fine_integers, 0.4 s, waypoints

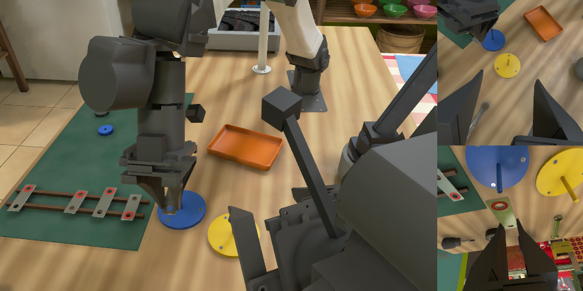R 329 129 75, 5 44 -90, -99 10 0, 19. L 204 207 160, 31 -67 -67, -92 -38 -5, 75. Camera 242 462 451, 4 -77 -64, -100 -2 -3
32850,12899,7478,-18546,20549,4304,1928,20443,20724,16021,21072,-14360,9684,7500

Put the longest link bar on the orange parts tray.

24446,683,7764,-22909,16431,5619,942,20438,20732,16022,21074,-14359,9685,7500
